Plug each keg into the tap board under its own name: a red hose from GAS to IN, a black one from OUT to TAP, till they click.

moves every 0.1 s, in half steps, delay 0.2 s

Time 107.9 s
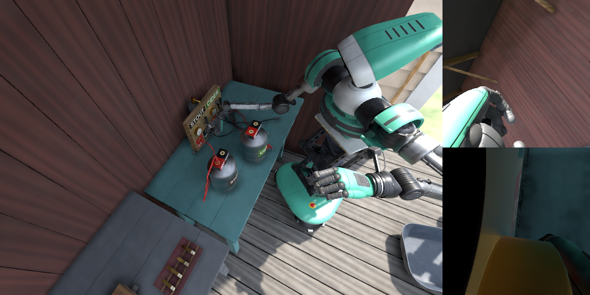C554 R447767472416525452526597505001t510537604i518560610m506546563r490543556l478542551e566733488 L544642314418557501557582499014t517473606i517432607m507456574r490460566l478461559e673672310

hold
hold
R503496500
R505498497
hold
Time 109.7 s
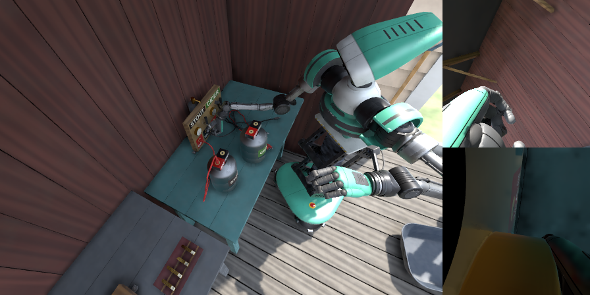C554 R447766471416524452525597506007t516532606i517564609m506544570r490541560l479540555e566734488 L544641314418557501557582499014t517473606i517432607m507456574r490460566l478461559e673672310

Rt499500500r500500505l500500502
R506500502t499502500i500499500m500500502r500500506
R520492520r500501506
R537484534502498504500t499495500i499504500l501500501
R554478538504486517500t499493500i499505500r500501500
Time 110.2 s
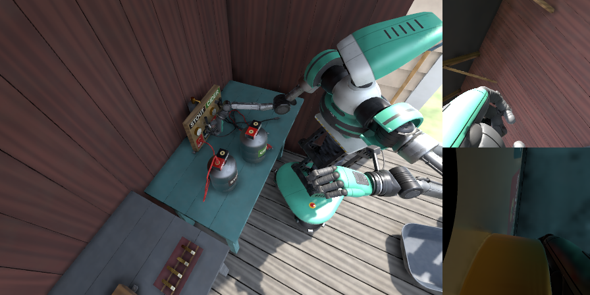C554 R449766472416524452525597505011t517529607i517566607m506544574r490540567l478539559e568735488 L544641314418557501557582499014t517473606i517432607m507456574r490460566l478461559e673672310

R569470524507472529500
R585458502510462540500i500502500m500500499r500500498
R597446483515458544500t500502500i500499500r500499497
R603442472519456548500t501508498i501493498m500500498r500500497l500500499
R604444473524458549500t501504500i501497500m500499500r500500498l500499500e610512541
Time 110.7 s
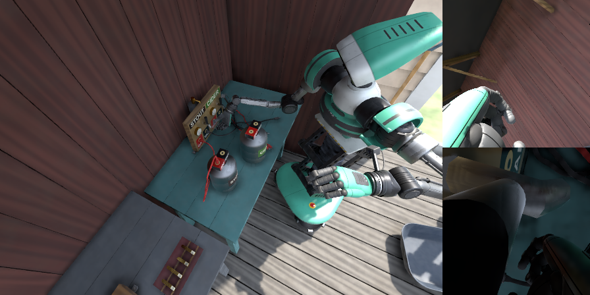C554 R465758477423510437502599514020t516522607i517571607m506544574r490541568l479539560e588744496 L544641314418557501557582499014t517473606i517432607m507456574r490460566l478461559e673672310

R602458477525458548500t501505498i501495498m500500499r500500498l500500499
R598474484529458546500t500497501i500501501m500500501r499500500l500500501
R590486490532460546500t500499500i500498500
R585494496533462544500i499502502r500500501
R577500503535462543500
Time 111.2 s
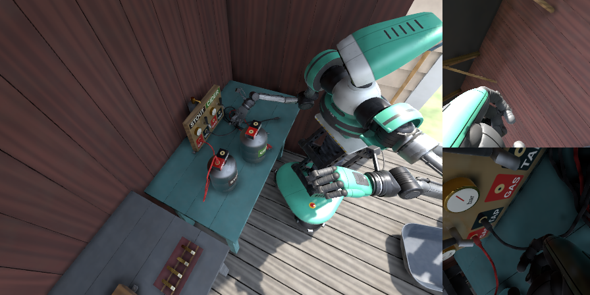C554 R492747471448501415456586528013t517527606i518566607m506544574r490540566l479539559e614744507 L544641314418557501557582499014t517473606i517432607m507456574r490460566l478461559e673672310

R570506510539462541500
R564510515540462539500
R555514518541462538500
R547518525543462536500
R541522529544460535500
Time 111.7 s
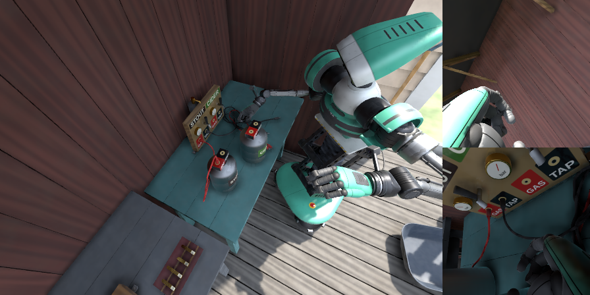C554 R511749472475517405421553530014t517527606i517568608m506544574r490540566l479539560e629736517 L544641314418557501557582499014t517473606i517432607m507456574r490460566l478461559e673672310

R533526536544460532500
R524530539543458529500
R516532543545458528500
R509534545545456528500
R505536546544456525500
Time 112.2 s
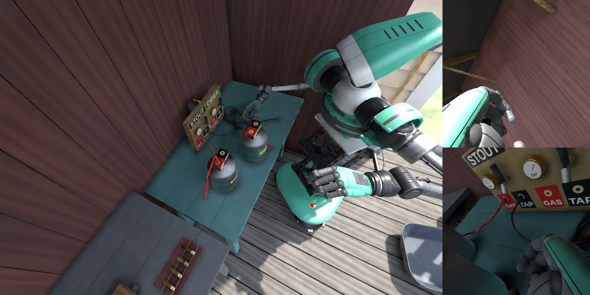C554 R521756481498548412402519512014t517527606i517568608m506544574r490540566l479539560e630730526 L544641314418557501557582499014t517473606i517432607m507456574r490460566l478461559e673672310

R498538546544454522500
R492538543543452518500
R490536536539452515500
R490532523534460513500
R494524510523470510500
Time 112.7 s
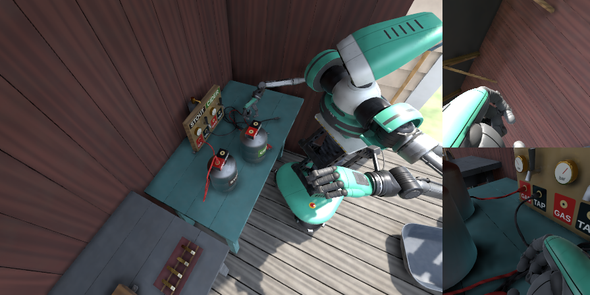C554 R521767493516578439403501475014t517527606i517568608m506544574r490540566l479539560e619725534 L544641314418557501557582499014t517473606i517432607m507456574r490460566l478461559e673672310

R497512503512484505500
hold
hold
R500512487513502506500t500501501i500498500
R498524475526502512500t500501500i500498499
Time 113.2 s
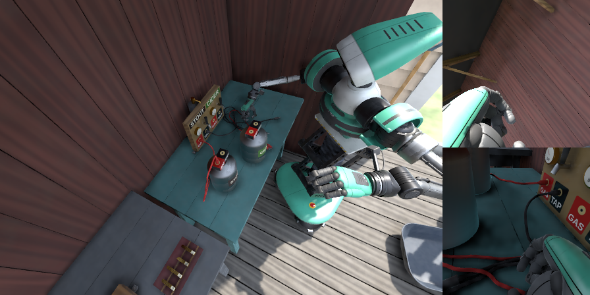C554 R521771496521586454409500458014t517527606i517568608m506544574r490540566l479539560e615724536 L544641314418557501557582499014t517473606i517432607m507456574r490460566l478461559e673672310

R499532467535500514500t500507498i501493497m500500498r500500498l500500498
R498534469532500515500t500501500i500499500m499500500r500500499l500500499
R498542480521502510500t500505498i501494498m500500498r500500498l500500499
R499546492t500498501i500502501m500500501r500500501l500500501
R500540500502500501500t500499501i500501501
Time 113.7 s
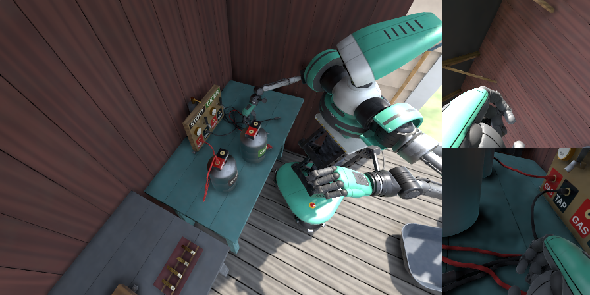C554 R520779490512596475409500459008t517530605i518564607m506543573r490540565l478539559e616724536 L544641314418557501557582499014t517473606i517432607m507456574r490460566l478461559e673672310

R502526501
R500512500
hold
hold
hold
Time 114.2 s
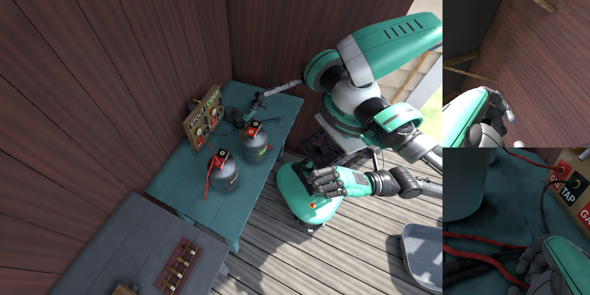C554 R520786490511597476409500459009t517529606i518564608m506543574r490540566l478539560e616726535 L544641314418557501557582499014t517473606i517432607m507456574r490460566l478461559e673672310

R500502500
R500508500
R500510500
R502508501
R502506501t500505500i500495500
hold
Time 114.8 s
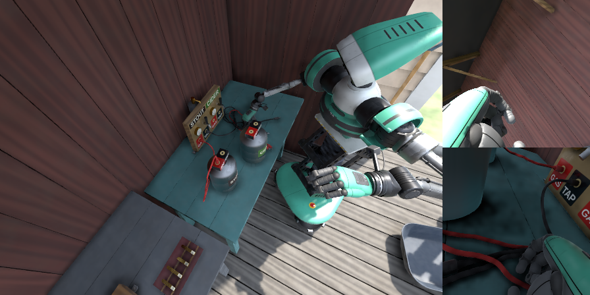C554 R520787490510597476409500459009t518530606i518564608m506543574r490540566l478539560e616726534 L544641314418557501557582499014t517473606i517432607m507456574r490460566l478461559e673672310

hold
Ri501495500
Ri501495500
Rt500502500
Rt499503500i500495500
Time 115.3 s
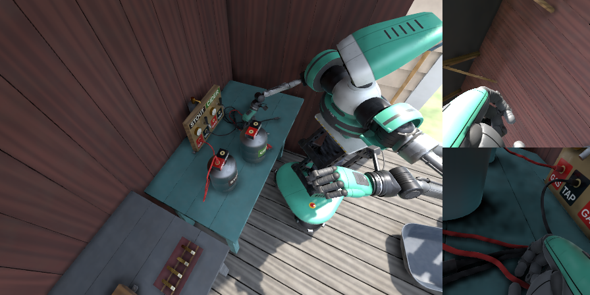C554 R520787490510597476409500459001t518534606i519557608m506543574r490540566l478539560e616726534 L544641314418557501557582499014t517473606i517432607m507456574r490460566l478461559e673672310

Ri500496500
Rt499503500i500495500
Rt500501500
Rt500502499i501497498
Rt501507497i502493496m500500498r500500497l501500498
Rt501512494i502489493m500500497
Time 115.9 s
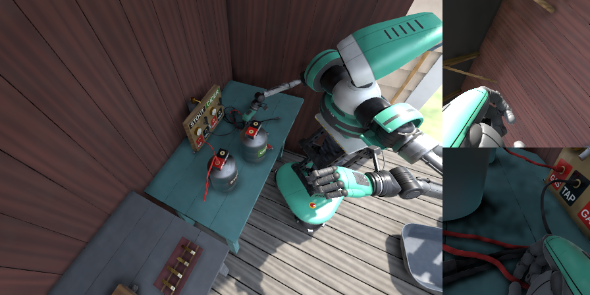C554 R519787490510597476409500459000t518535606i519554608m506543574r490540566l478539560e616726534 L544641314418557501557582499014t517473606i517432607m507456574r490460566l478461559e673672310

Rt501512494m500500497r500500497l501501497
Rm500500497r500500497l501500497
Rm500500497r500500497
Rm500500497r500500497l500500498
Rm500500497r500500497l500500498
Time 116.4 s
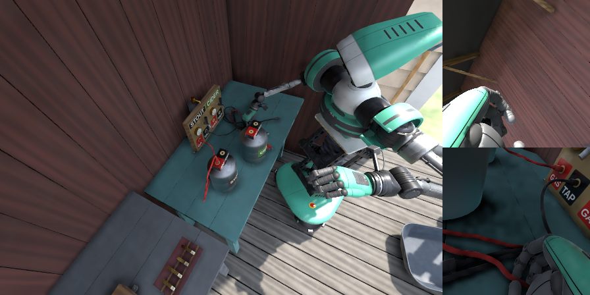C554 R520787490510597476409500459000t519536606i521554608m506544570r490540562l479539556e616726534 L544641314418557501557582499014t517473606i517432607m507456574r490460566l478461559e673672310

Rm500500497l500500498
R500496500t501515492i501486491m500500497r500501497l500501498
R501488498t501516491i501485490m500500497l500501498
R500474500500496500500
R502460501500492500500t501512493i502488492m500501498r499501499l500501498
R503444505500484500500t500508496i501492495m500501498r499501499
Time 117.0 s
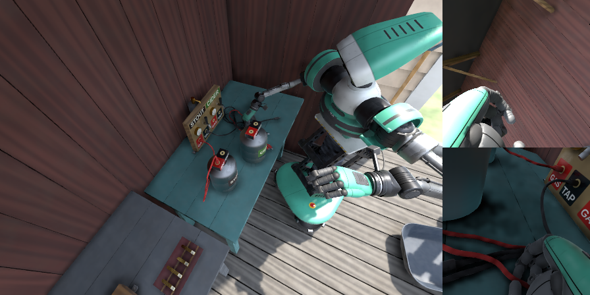C554 R520786490511597476409500459000t518537606i519554608m506544564r490541557l479541552e616725535 L544641314418557501557582499014t517473606i517432607m507456574r490460566l478461559e673672310

R506430505500476500500t500507497i501492496l500501499
R509420508498470499500t501508496i502491495r500501499
R513416509498468499500t501510495i502490494r500502499
R516420511498466499500t501512494i502488493
R521424513500466500500t501514492i502486491
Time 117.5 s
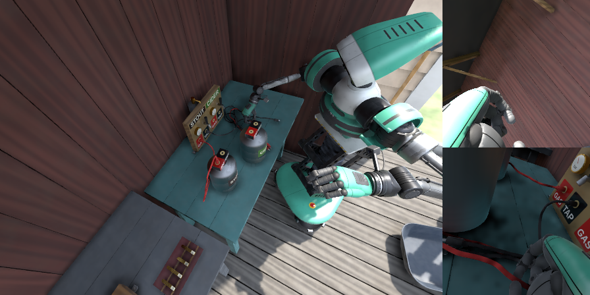C554 R521770492515597479418500443000t518536606i520554608m506545562r490542556l478542551e613718541 L544641314418557501557582499014t517473606i517432607m507456574r490460566l478461559e673672310

R520436514501468498500t501515491i501485490
R518450513501470498500t501517490i502483489
R512468510498478499500t502517490
R506484505
Ri503483488
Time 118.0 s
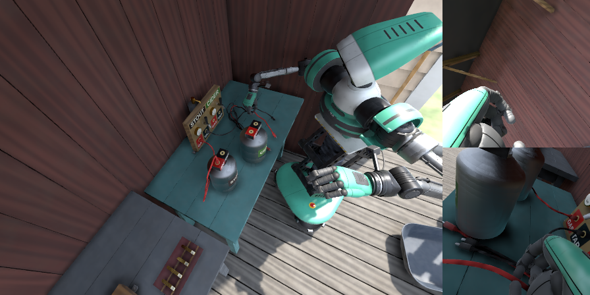C554 R526754495520597484437500423000t518536606i519554608m506545562r490543556l478542551e610714544 L544641314418557501557582499014t517473606i517432607m507456574r490460566l478461559e673672310

Rt502518489
hold
hold
hold
hold
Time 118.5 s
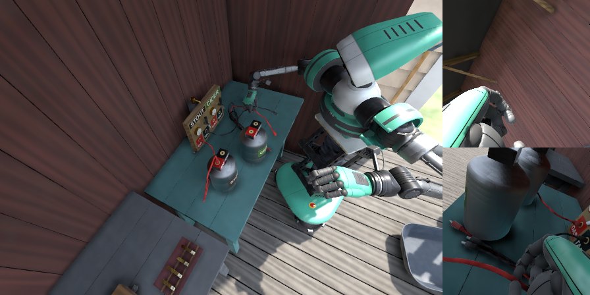C554 R527753496520597484439500421000t518536606i519553608m506545562r490543556l478542551e610713545 L544641314418557501557582499014t517473606i517432607m507456574r490460566l478461559e673672310

hold
hold
hold
hold
hold
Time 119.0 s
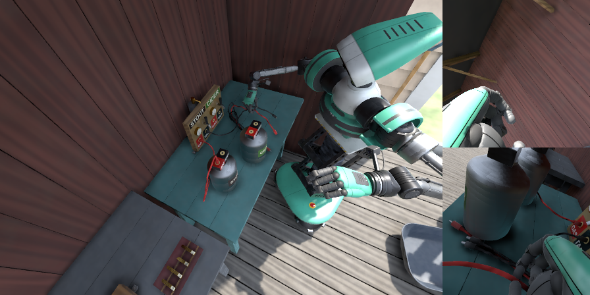C554 R527753496520597484438500421000t518536606i519553608m506545562r490543556l478542551e610713545 L544641314418557501557582499014t517473606i517432607m507456574r490460566l478461559e673672310

hold
hold
hold
hold
hold
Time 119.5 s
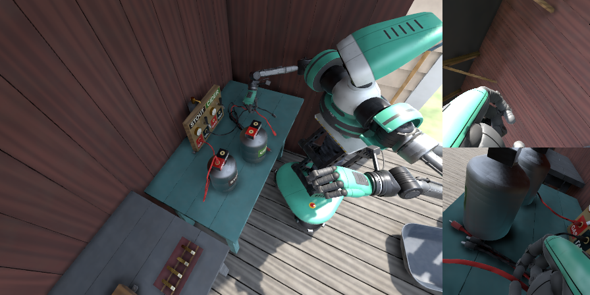C554 R527753496520597484438500421000t518536606i519553608m506545562r490543556l478542551e610713545 L544641314418557501557582499014t517473606i517432607m507456574r490460566l478461559e673672310

hold
hold
hold
hold
hold
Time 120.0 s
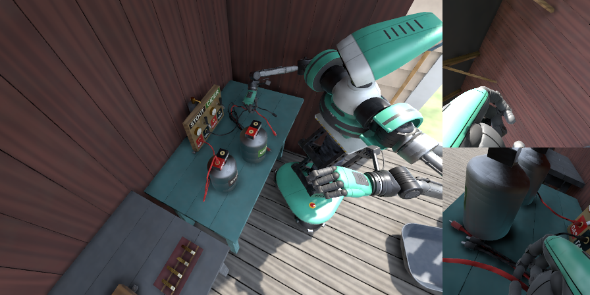C554 R527753496520597484438500421000t518536606i519553608m506545562r490543556l478542551e610713545 L544641314418557501557582499014t517473606i517432607m507456574r490460566l478461559e673672310

hold
hold
R505500512500492500500
R509500526500484500500
R515506541500476500500
